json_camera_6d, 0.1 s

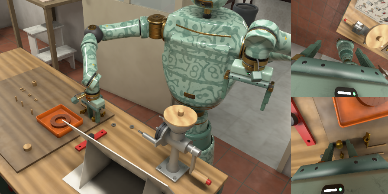R -240 97 1330, -5 82 57, -75 -41 52, 40. L 302 10 883, -4 82 57, -89 -29 35, 110. Base. Camera 879, 4 -82 -57
{"right": {"position": [-0.240, 0.097, 1.330], "rotation": [-0.664, 0.402, -0.631, -0.747, -0.411, 0.523], "gripper": 0.040}, "left": {"position": [0.302, 0.010, 0.883], "rotation": [-0.449, 0.495, -0.743, -0.892, -0.290, 0.346], "gripper": 0.110}, "base": [0.000, 0.000, 0.000]}

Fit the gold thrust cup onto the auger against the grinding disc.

{"right": {"position": [-0.240, 0.097, 1.331], "rotation": [-0.664, 0.402, -0.631, -0.746, -0.411, 0.524], "gripper": 0.000}, "left": {"position": [0.303, 0.010, 0.883], "rotation": [-0.449, 0.495, -0.744, -0.892, -0.290, 0.346], "gripper": 0.110}, "base": [0.000, 0.000, 0.000]}
